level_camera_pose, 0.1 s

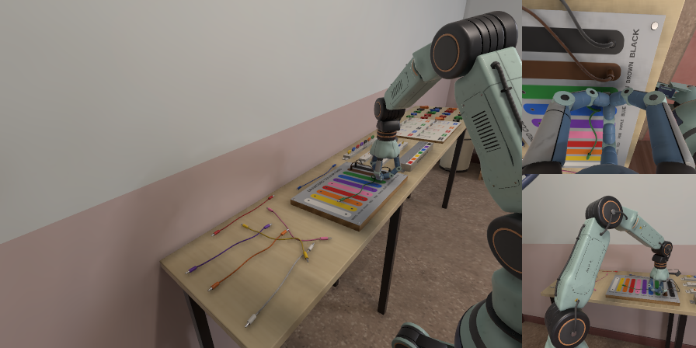R 396 458 860, 0 100 0, 30 0 -95, 0, tips 0 -7 133, 7 4 133, -6 4 134. Base. Camera 495, -4 42 91, 100 9 0
R599615465500600500530500405000t500500500i500500500m500500500 B500500500

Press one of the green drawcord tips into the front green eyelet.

Rt500504498i496497497m505497496
